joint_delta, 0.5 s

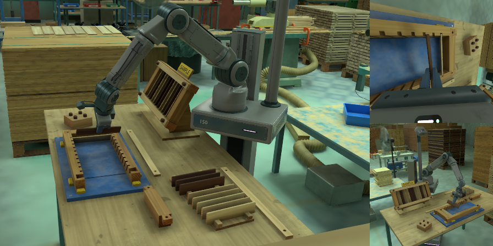R joints 28 48 -10 96 -37 46 37, 430 -409 126, -34 -43 -83, -59 -60 55, 6. Torso joints 613. Base. Camera 1730 534 754, -86 -38 -35, -42 91 4

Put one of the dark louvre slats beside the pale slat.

R525542494472471482507494 B500500500
